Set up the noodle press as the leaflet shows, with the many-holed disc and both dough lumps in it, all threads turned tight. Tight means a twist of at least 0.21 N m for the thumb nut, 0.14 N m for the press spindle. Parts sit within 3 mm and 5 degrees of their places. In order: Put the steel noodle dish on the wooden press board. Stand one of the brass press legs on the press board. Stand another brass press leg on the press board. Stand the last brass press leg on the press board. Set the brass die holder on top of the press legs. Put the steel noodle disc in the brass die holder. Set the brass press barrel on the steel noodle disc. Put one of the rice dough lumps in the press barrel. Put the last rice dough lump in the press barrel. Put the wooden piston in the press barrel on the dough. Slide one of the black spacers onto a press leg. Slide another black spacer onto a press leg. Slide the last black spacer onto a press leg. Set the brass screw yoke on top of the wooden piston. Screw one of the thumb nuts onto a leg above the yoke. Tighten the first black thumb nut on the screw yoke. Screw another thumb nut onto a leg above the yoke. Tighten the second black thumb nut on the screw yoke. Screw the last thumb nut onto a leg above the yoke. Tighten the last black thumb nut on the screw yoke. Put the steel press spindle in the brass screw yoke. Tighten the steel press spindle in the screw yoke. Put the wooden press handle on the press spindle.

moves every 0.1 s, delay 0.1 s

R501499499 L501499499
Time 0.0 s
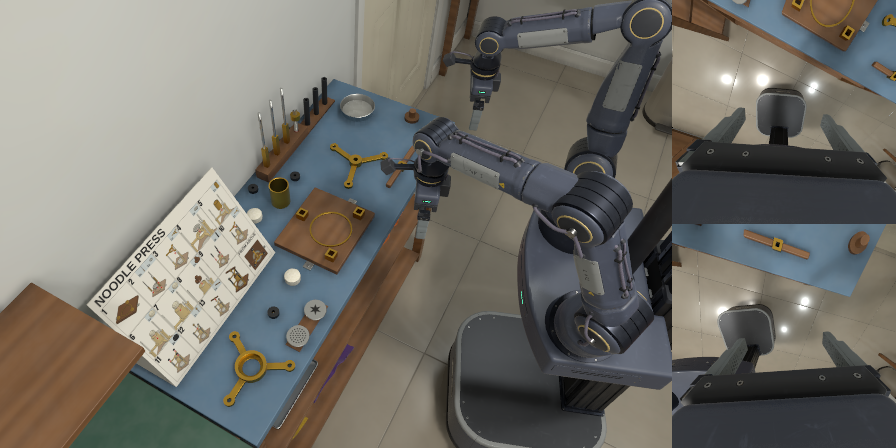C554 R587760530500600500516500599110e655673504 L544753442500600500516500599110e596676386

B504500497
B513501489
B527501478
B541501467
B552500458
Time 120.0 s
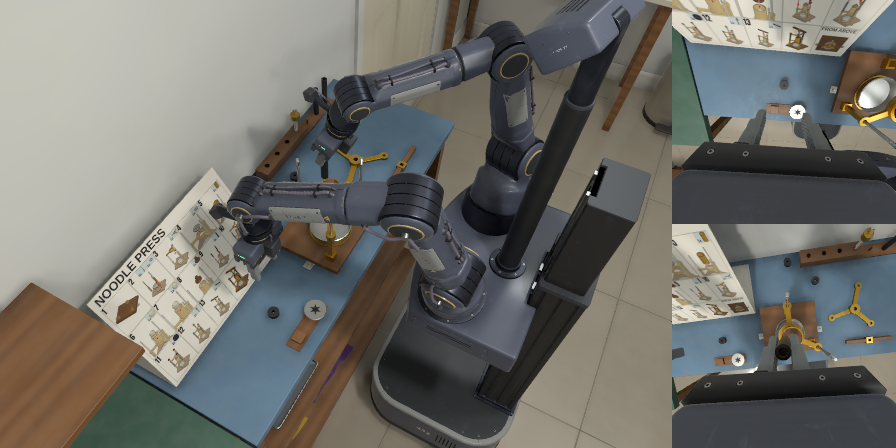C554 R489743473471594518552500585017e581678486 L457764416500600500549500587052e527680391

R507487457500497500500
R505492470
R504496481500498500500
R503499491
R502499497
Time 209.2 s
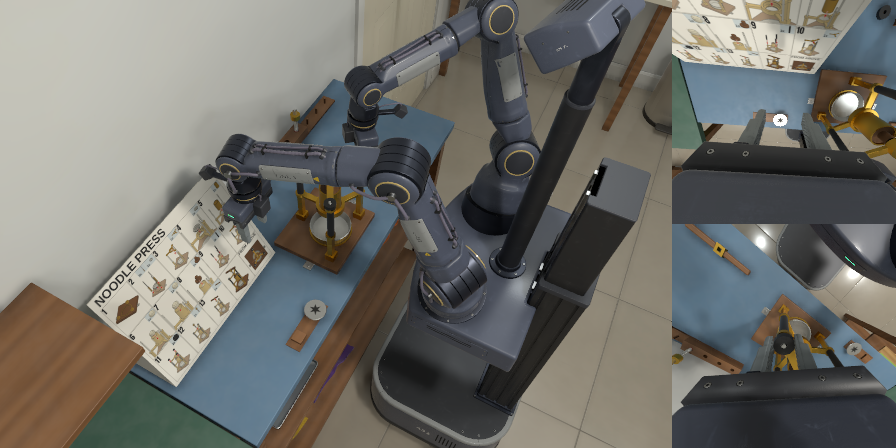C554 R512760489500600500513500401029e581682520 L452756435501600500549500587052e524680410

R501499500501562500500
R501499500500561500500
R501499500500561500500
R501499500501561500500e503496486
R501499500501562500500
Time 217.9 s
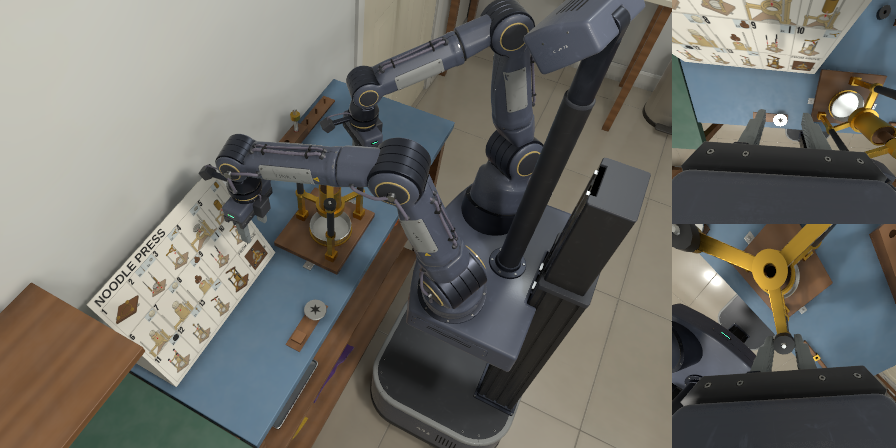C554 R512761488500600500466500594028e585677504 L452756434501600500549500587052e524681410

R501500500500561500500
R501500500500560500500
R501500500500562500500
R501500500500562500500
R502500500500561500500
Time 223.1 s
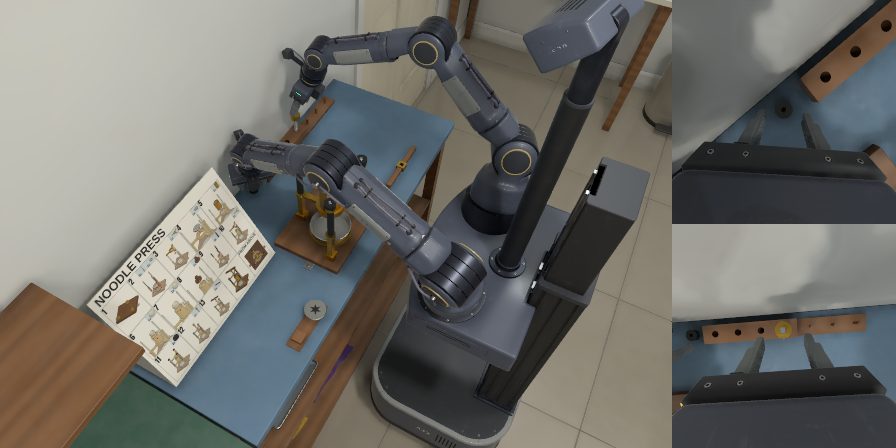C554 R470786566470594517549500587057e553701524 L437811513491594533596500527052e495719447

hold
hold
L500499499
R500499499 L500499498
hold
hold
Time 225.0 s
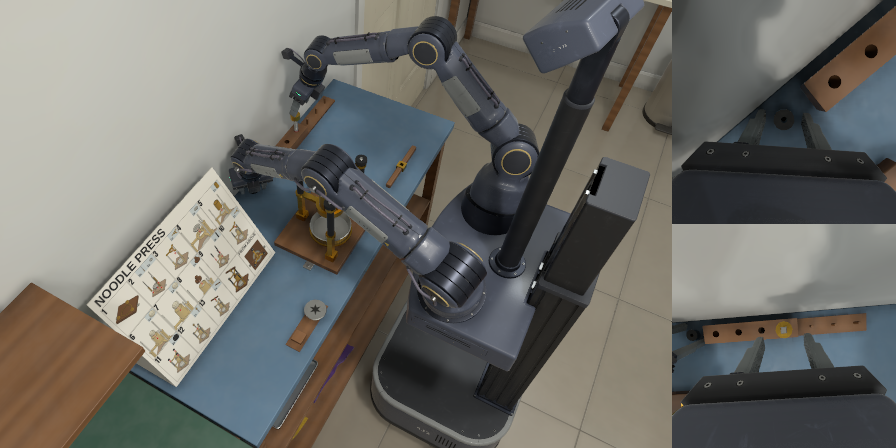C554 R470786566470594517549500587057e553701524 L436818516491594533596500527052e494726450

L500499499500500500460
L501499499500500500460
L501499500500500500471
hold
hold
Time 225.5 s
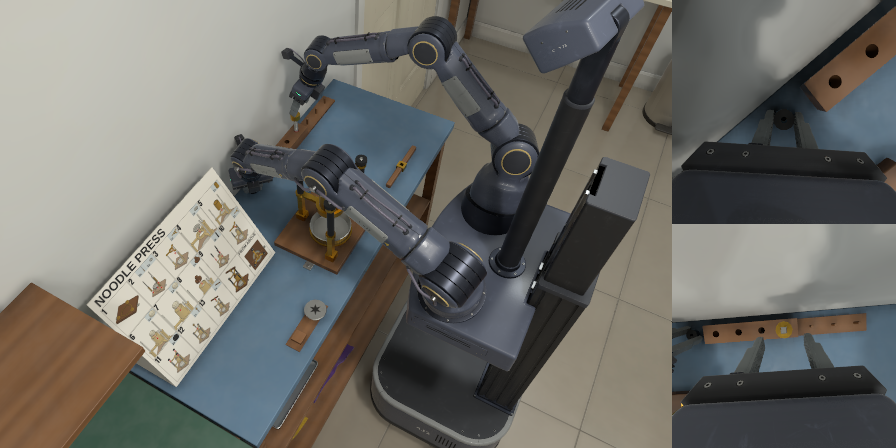C554 R470786566470594517549500587057e553701524 L436818516491594533596500527029e494726450

L501499499
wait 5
L501495499
L501490499
L503480497500499500500
L507471495500497500500
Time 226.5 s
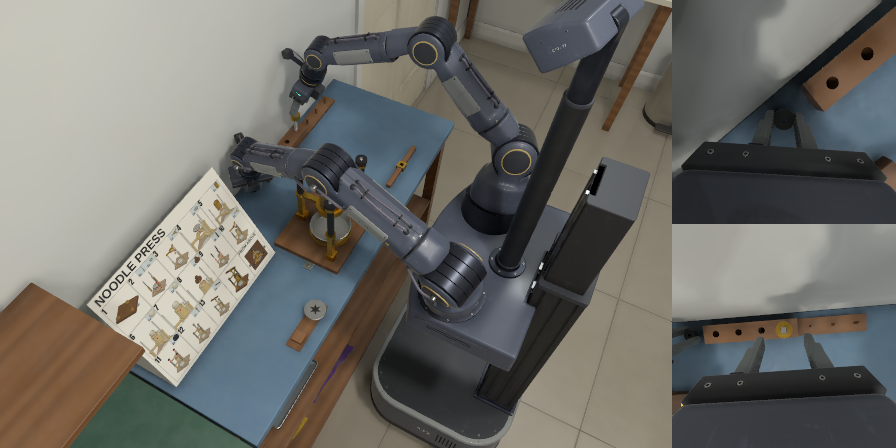C554 R470786566470594517549500587057e553701524 L436816516491594533596500527028e494725450

L511459492500494500500
L515454490500491500500
L517450487499490500500
L519450486499489500500
L521449484500487500500e532462490
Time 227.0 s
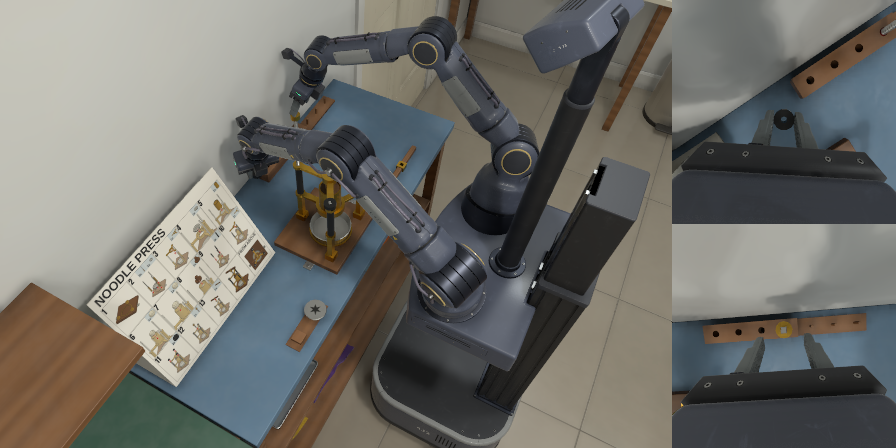C554 R470786566470594517549500587057e553701524 L443794511486594531592500540028e502708446

L523451483500486500500
L525452481500485500500
L527454480499484500500
L528455479499484499500
L528456480500484499500
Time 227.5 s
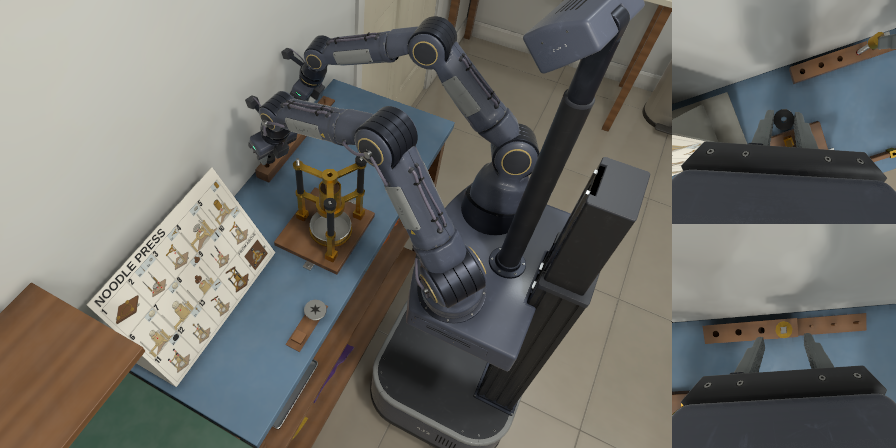C554 R470786566470594517549500587057e553701524 L455770502478594527578500563028e521689438

L528459479500483500500
L528463479499483500500
L527472480499484500500
L523484482500486500500
L518494486500489500500
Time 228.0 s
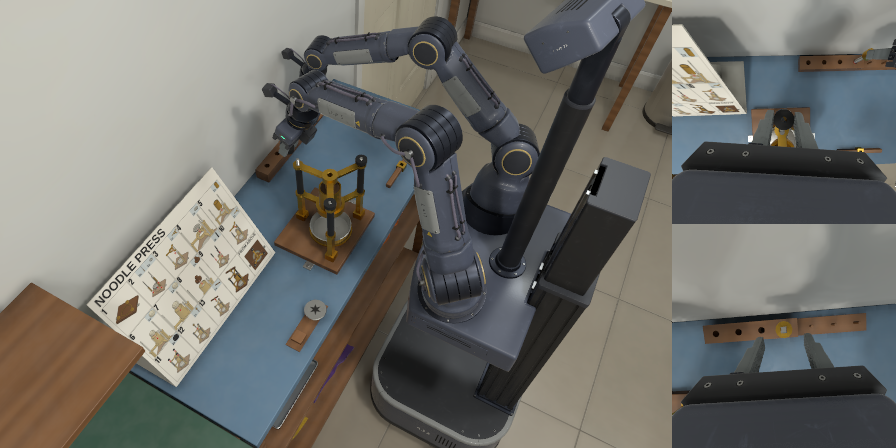C554 R470786566470594517549500587057e553701524 L469752492472594520557500582028e538678427

L512499490500493500500
L506501495
L502500499500499500500
hold
L501499499
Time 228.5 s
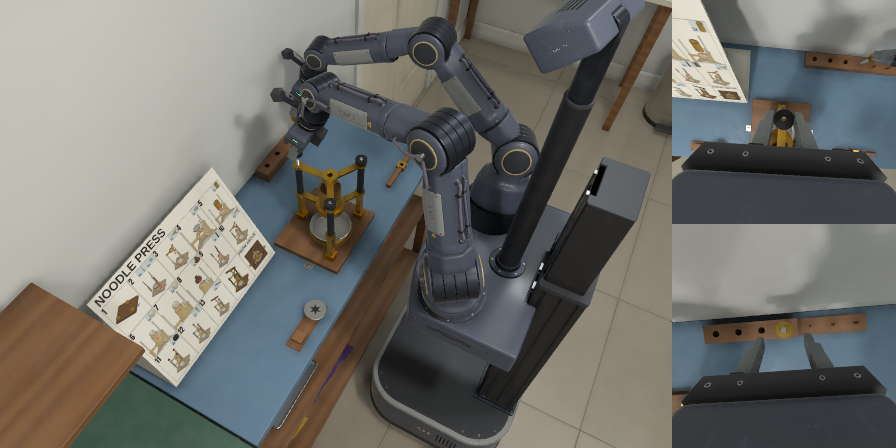C554 R470786566470594517549500587057e553701524 L473752489470594517549500587028e542676423

hold
L502502499
L502505500
L502509500
L501510499
L501508499
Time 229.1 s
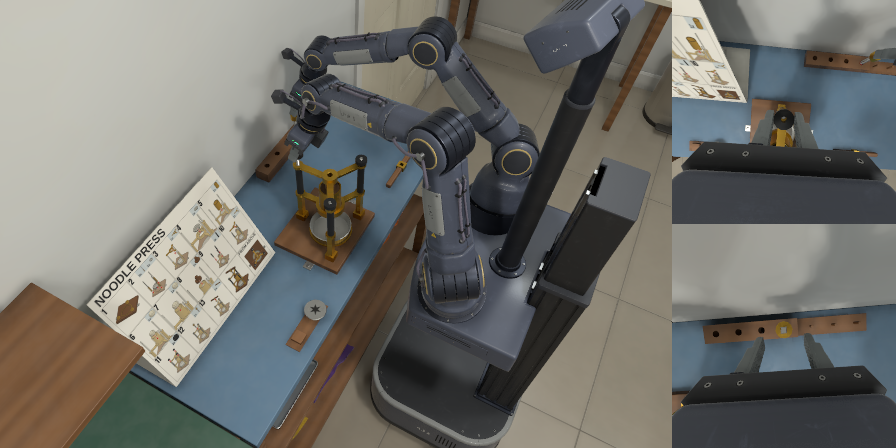C554 R470786566470594517549500587057e553701524 L473754489470594517549500587028e542677424

L501505499
hold
L501500500
hold
hold
L501501499
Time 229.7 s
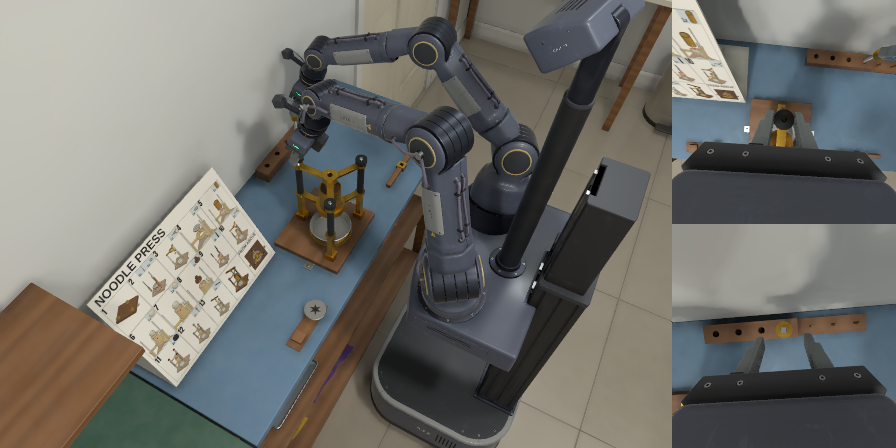C554 R470786566470594517549500587057e553701524 L473756489470594517549500587028e542677424

L501502499
L501505499
L501506499
L501505499e502501507
L501503499e502501506
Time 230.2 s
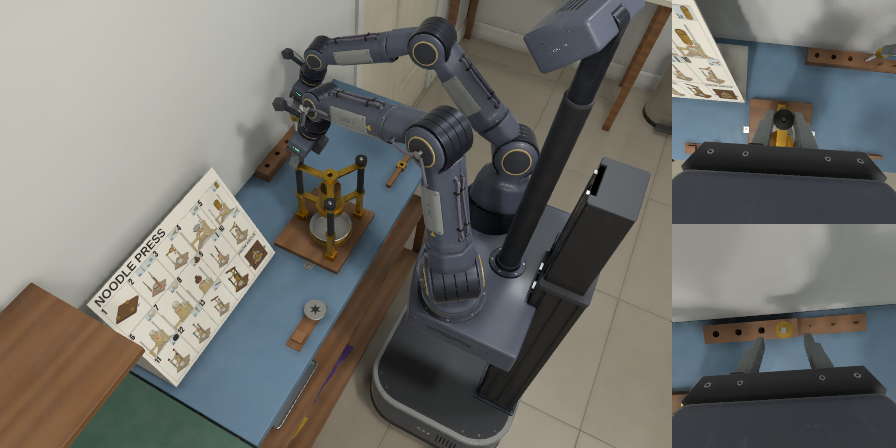C554 R470786566470594517549500587057e553701524 L473759489470594517549500587028e542677425

Le500501504
hold
hold
L501501499500500500512
hold
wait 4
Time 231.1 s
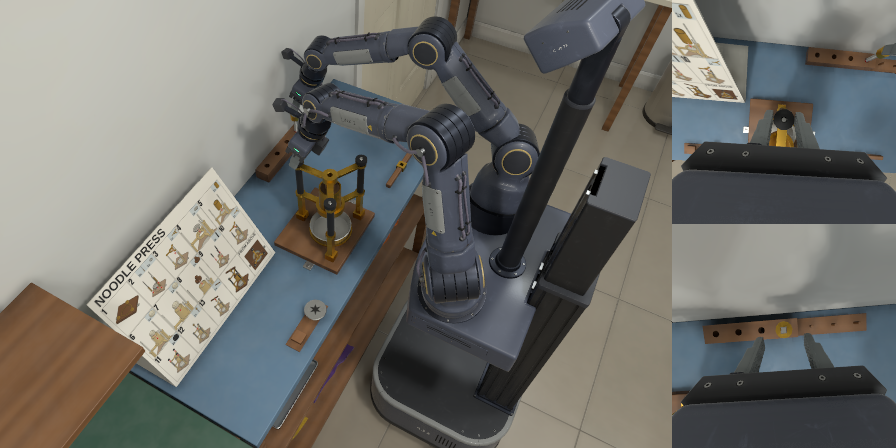C554 R470786566470594517549500587057e553701524 L473759489470594517549500587038e543677426

hold
hold
L501499499499492498500
L501500499498482495500
L501500499497468491500
L501500499498456488500
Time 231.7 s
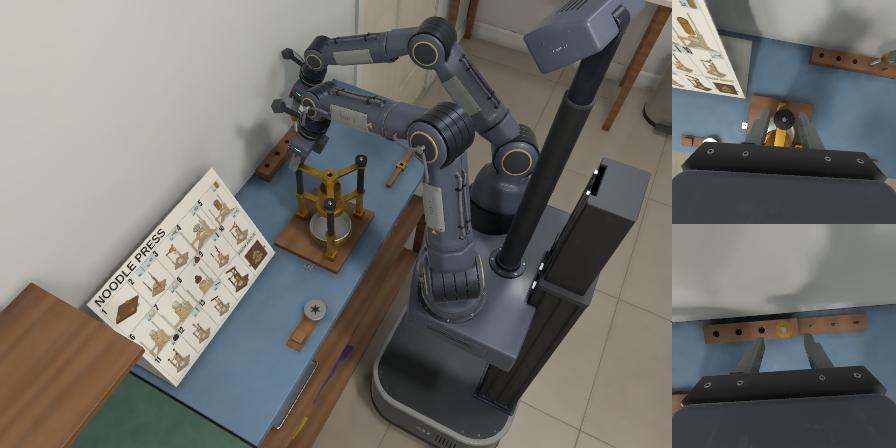C554 R470786566470594517549500587057e553701524 L473759488472595512539500592040e543678429

L501500499500449486500
L502500499502446485500
L502500499505445487500
L501500499506444490500
L501499499505443494500
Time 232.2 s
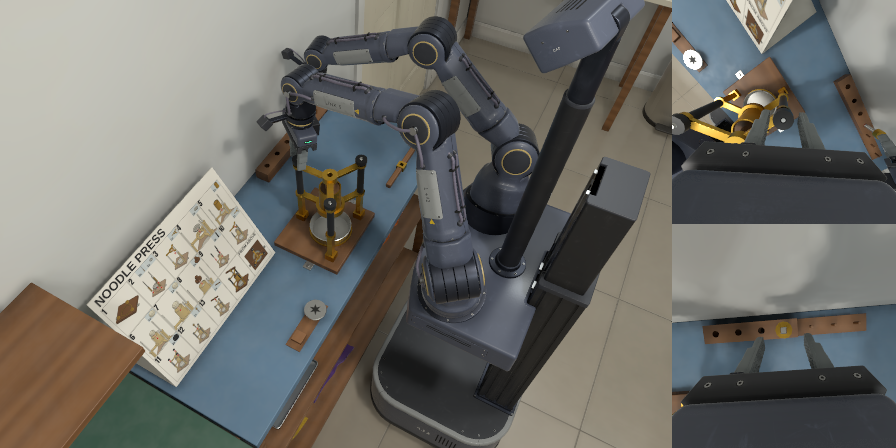C554 R470786566470594517549500587057e553701524 L473760488493600497453499588040e540685445

L501499499503443497500e504509516
L501499499501443499500
L501500499500443500500
L501500499500442500500
L501499499500442500500
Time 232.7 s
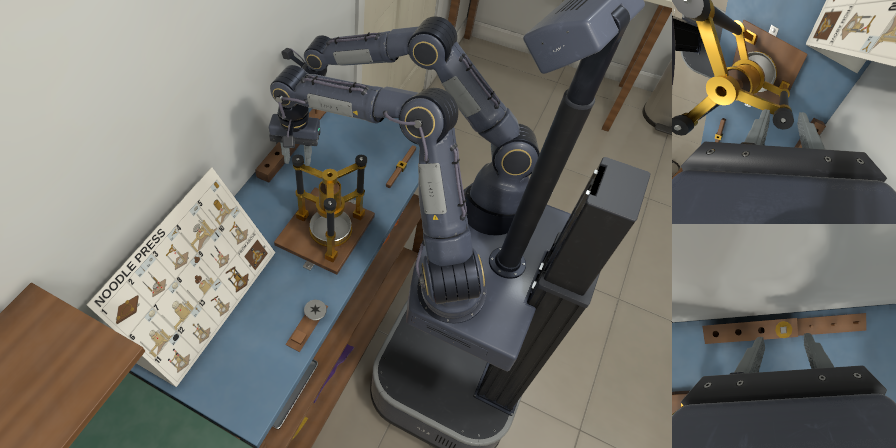C554 R470786566470594517549500587057e553701524 L473760488500600500400500507040e542689452

L500499499500443500500e508512519
L501499499500448501500
L501500499500459501500
L501500499500472500460
L500500499500486500500
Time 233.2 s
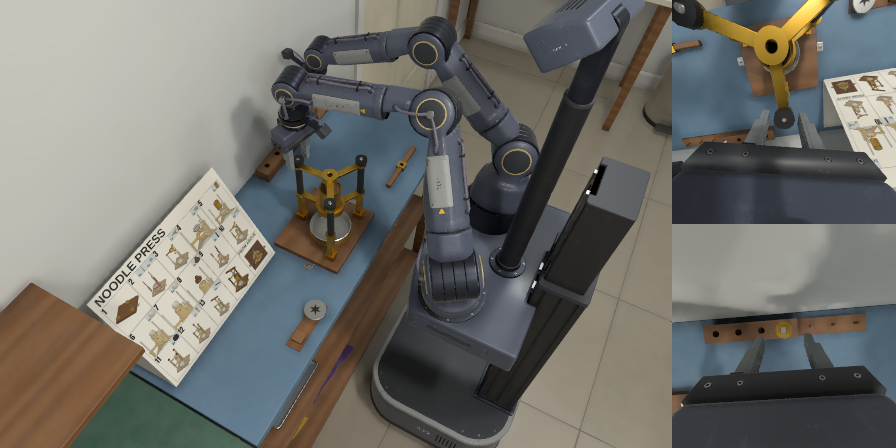C554 R470786566470594517549500587057e553701524 L474760488500600500439500421040e547694461

L500499499
hold
hold
hold
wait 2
L501499499500524500500
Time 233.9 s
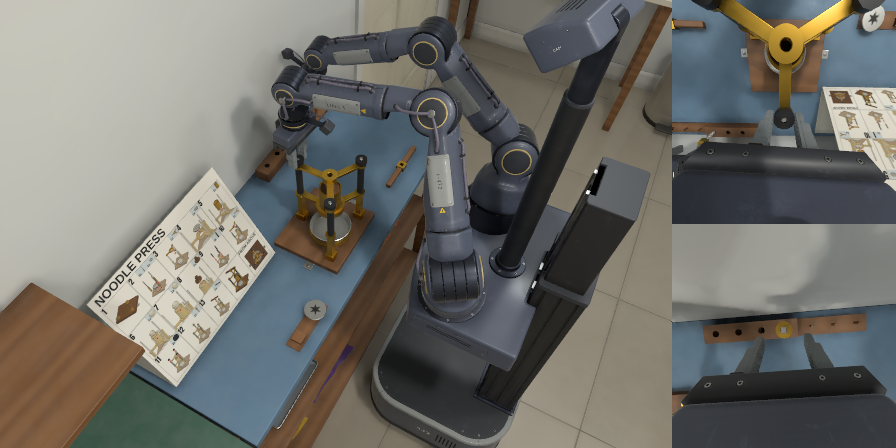C554 R470786566470594517549500587057e553701524 L473760488500600500445500417029e547695461

L501499499500549500500
L501499499500560500500
L501499499500561500500e489491484
L501499499500561500500
L500499499500560500500
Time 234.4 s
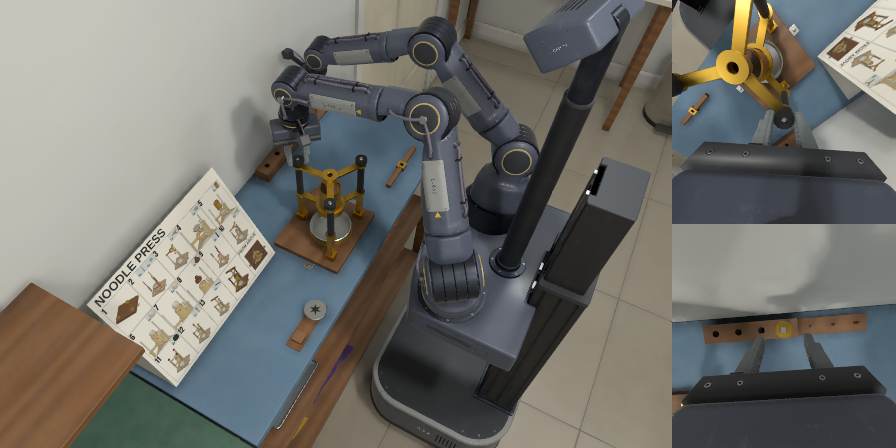C554 R470786566470594517549500587057e553701524 L474760488500600500400500499029e543689453

L500499499501562499500
L500499499501562499500e487494485
L501499499500561500500
L501499499500562500500
L501499499501560500500
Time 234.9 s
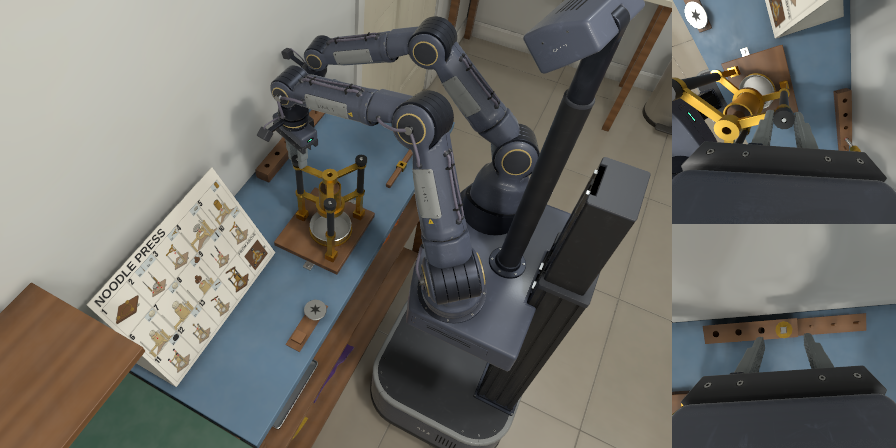C554 R470786566470594517549500587057e553701524 L474760488500600499443501582029e538686446

L501499499501561500500
L501499499500561500500
L500499499500561500500
L500499499501561500500e489499490
L501499500501561500500
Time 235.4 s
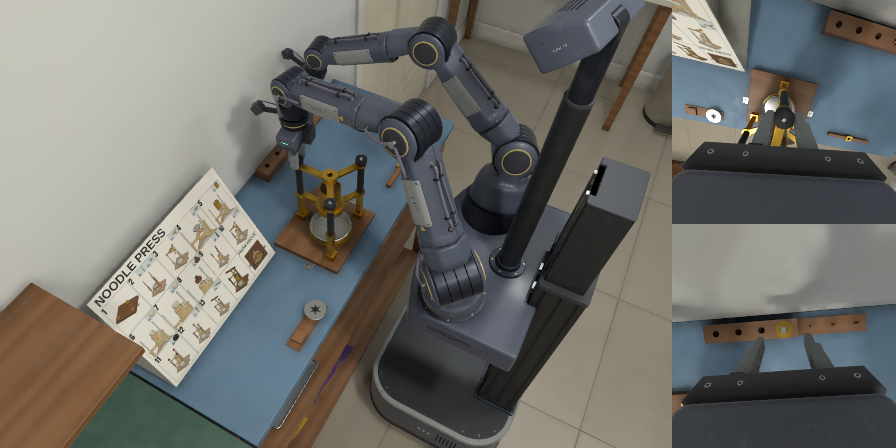C554 R470786566470594517549500587057e553701524 L474760488500600499547500588029e531684438

L501499500500561500500
L501499500500562500500
L501499500501562500500
L501499500501561500500
L501499500500562500500
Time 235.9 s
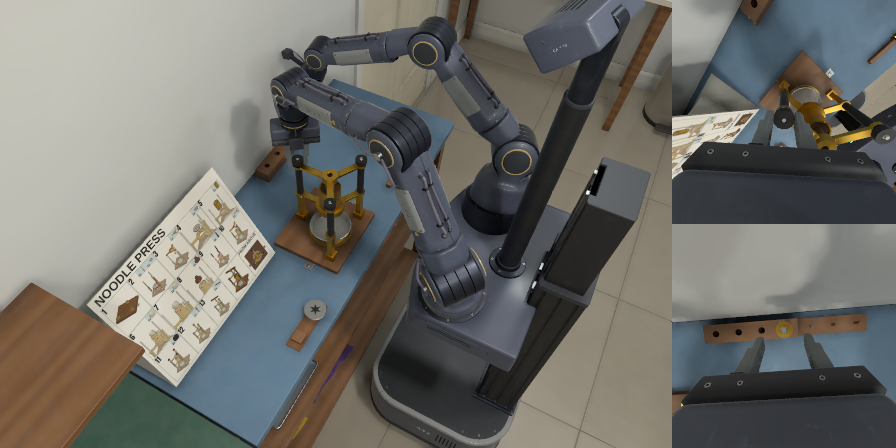C554 R470786566470594517549500587057e553701524 L473760488500600500600500500029e526684432

L501499500500561500500
L502499500500560499500e491503494
L502499500500562500500
L502499500500561500500
L502499500500561499500
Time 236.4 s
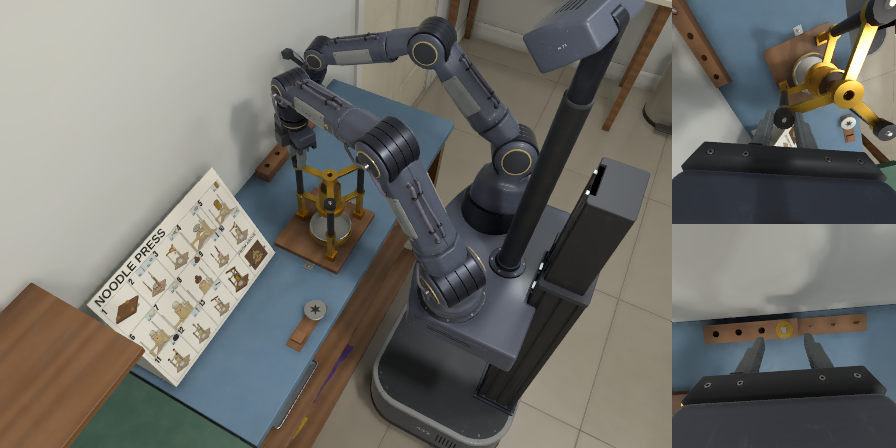C554 R470786566470594517549500587057e553701524 L473760488499600500547500412029e521685427

L502499499500562499500
L502499499500561499500
L502499499500562500500
L501499499500557500511
L501498499500536499500e495503499
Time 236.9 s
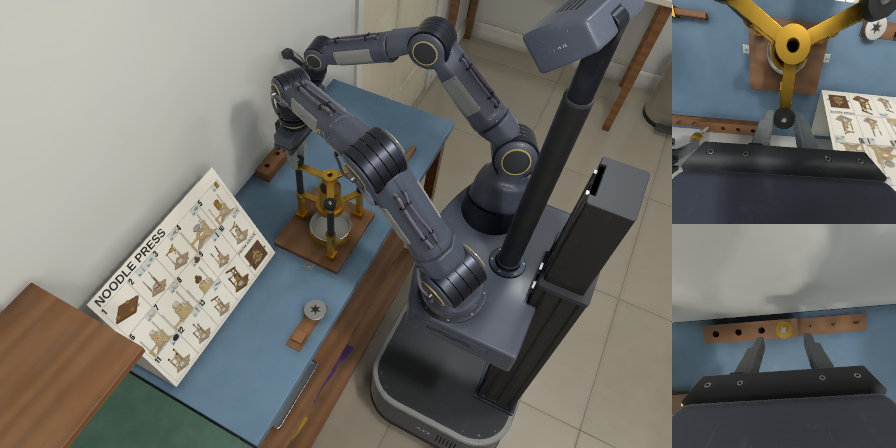C554 R470786566470594517549500587057e553701524 L473760488500600500443500418029e515687423

L501498499500514499500
hold
L501500499500500500500
hold
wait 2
L501500500500476500500
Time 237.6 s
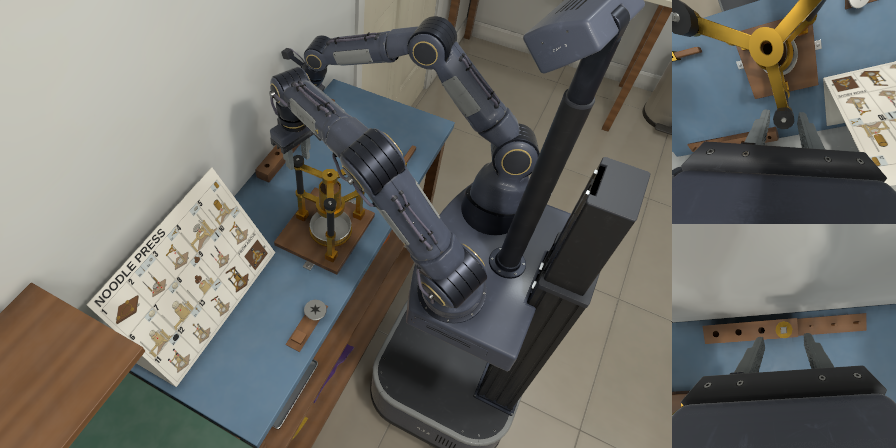C554 R470786566470594517549500587057e553701524 L474760488500600500427500432040e514688422

L501500500500452500500
L501499500500439501500
L501499499500439501500
L501499499500439500500
L501499499500438500500
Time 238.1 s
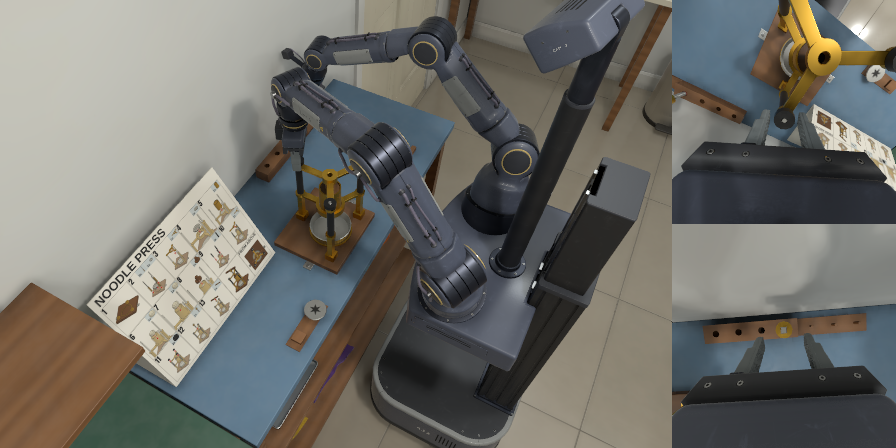C554 R470786566470594517549500587057e553701524 L474760488500600500503500400040e517686424

L500499500500438500500e511498512
L501499500500439500500
L501499500500439500500
L501500499500439500500
L501500499500438500500
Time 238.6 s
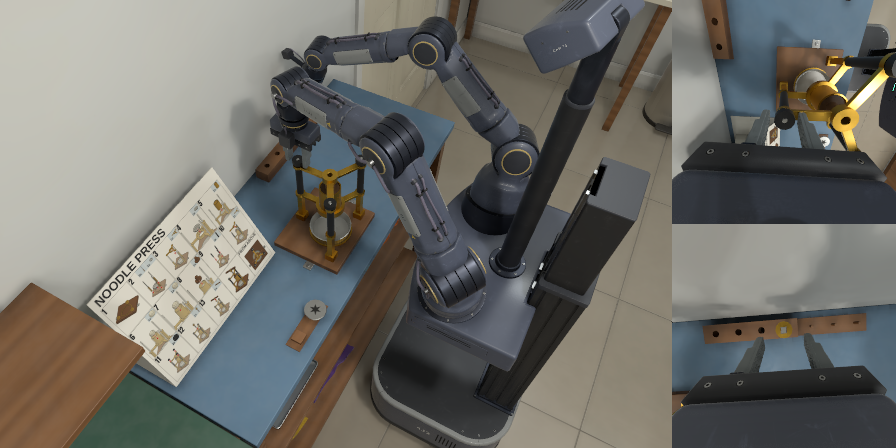C554 R470786566470594517549500587057e553701524 L473760488500600500590500457040e523685429

L501500499500439500500
L501499499500440500500e511500514
L501499499500439500500
L501499499500440500500
L501500499500438500500
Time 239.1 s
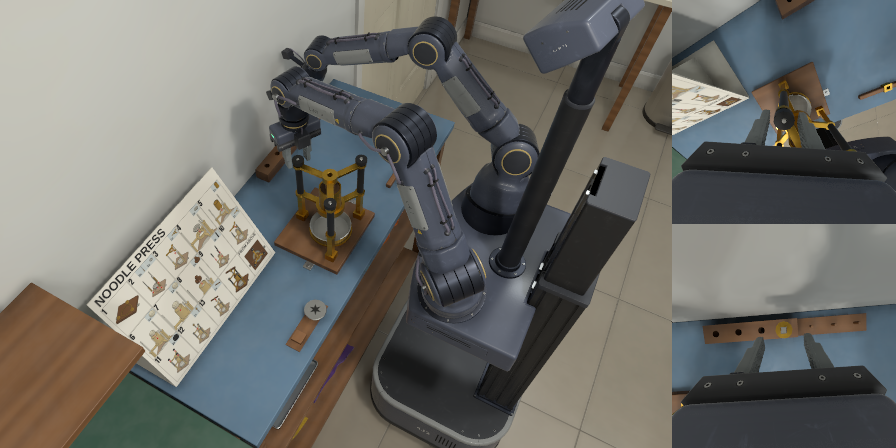C554 R470786566470594517549500587057e553701524 L474760488500600500580500560040e528684434

L501500499500438500500
L501499499500439500500e511503517
L501499499500438499500
L501499500500439500500
L500500500500440500500
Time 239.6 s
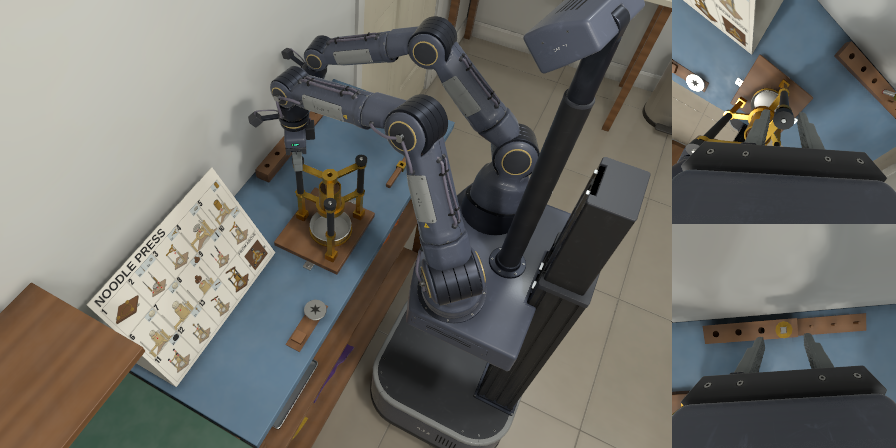C554 R470786566470594517549500587057e553701524 L474760488500600500484500599040e534685441

L500499499500438500500
L501499499500439500500e511507519
L501499499500439500500
L501500499500438500500
L501500499500439500500
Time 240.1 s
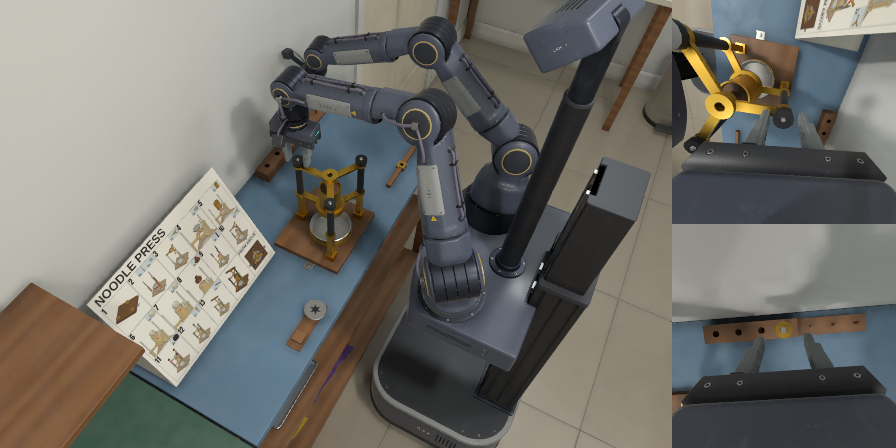C554 R470786566470594517549500587057e553701524 L473760488500600500405500533040e540687449

L501500499500438500500
L501499499500439500500e509513520
L500499499500439500500
L501499499499443500460
L501500499500463500500
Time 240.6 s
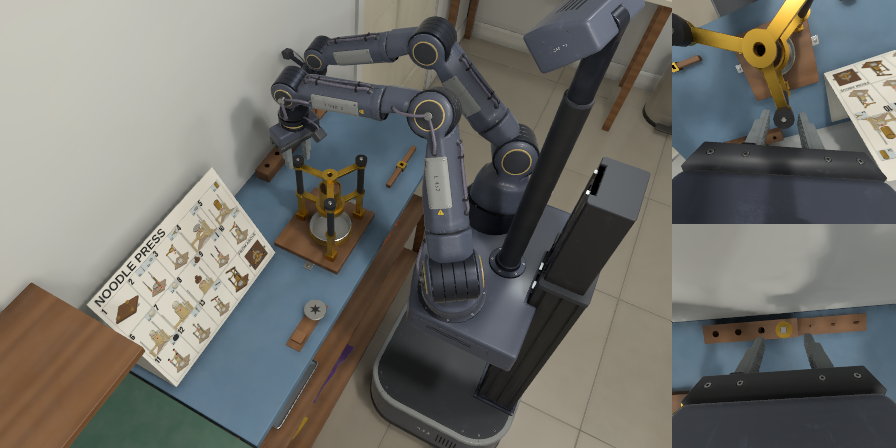C554 R470786566470594517549500587057e553701524 L473760488500600500427500431040e546693458

L501500499500485500500
hold
hold
hold
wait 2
L501499499500524500500
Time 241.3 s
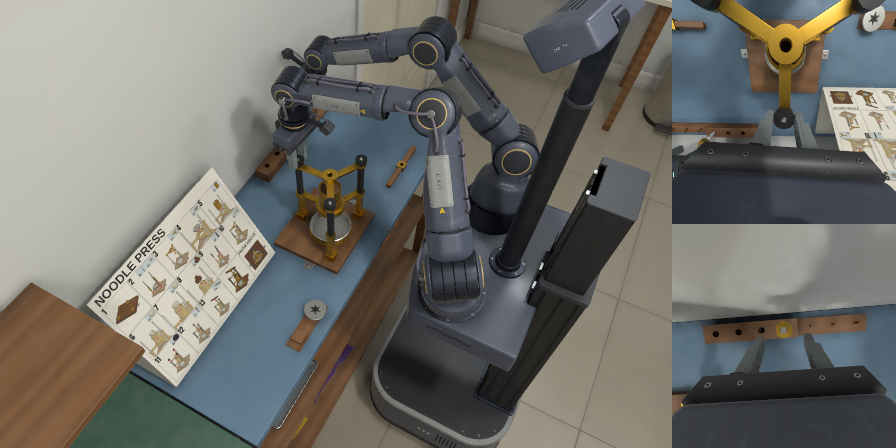C554 R470786566470594517549500587057e553701524 L474760488500600500445500417028e547695461

L501499499500548500500
L501499499500561500500
L500499499501562500500e490491484
L500499499501562500500
L501499499501561500500
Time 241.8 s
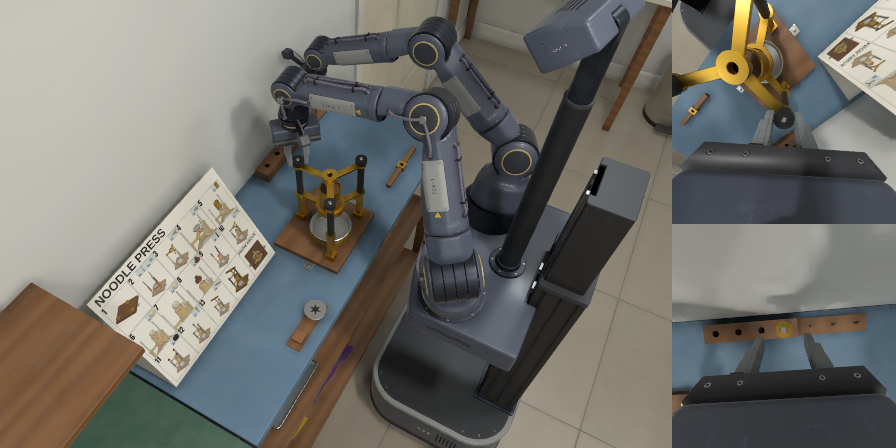C554 R470786566470594517549500587057e553701524 L474760488500600500401500489028e544690454

L501499499501560500500
L501499499501561500500
L501499499501560500500
L500499500500560500500
L500499500500562500500e487497488
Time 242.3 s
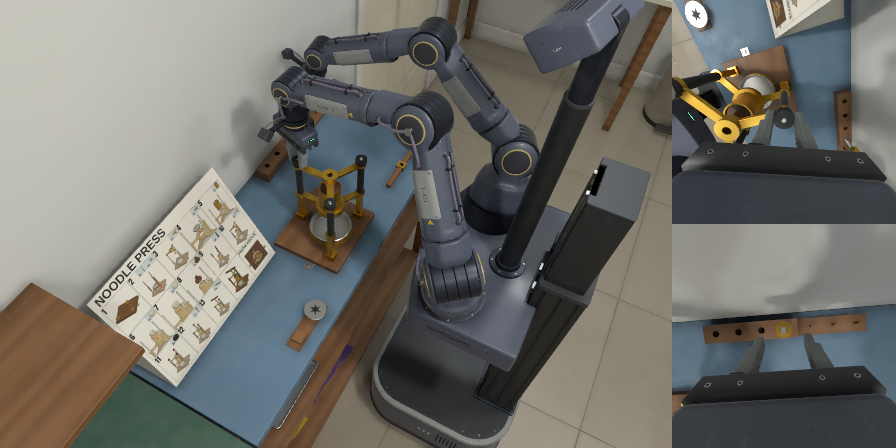C554 R470786566470594517549500587057e553701524 L474760488500600500443500582028e538686445

L500499499501562499500
L501499499501561500500
L501499499501561500500
L501499500501561500500
L501499500500562500500e489500490
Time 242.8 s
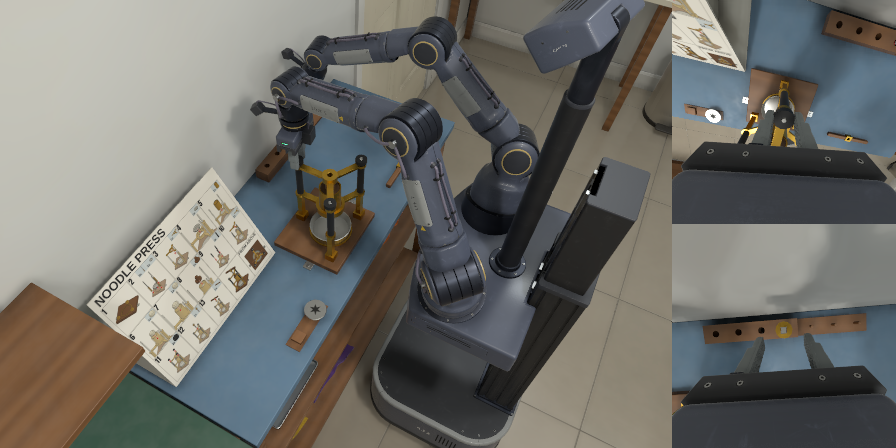C554 R470786566470594517549500587057e553701524 L473760488500600500555501583028e530684436

L501499500501562500500
L501499500501561500500
L501499500500560500500
L501499500500560499500
L501499500500562499500
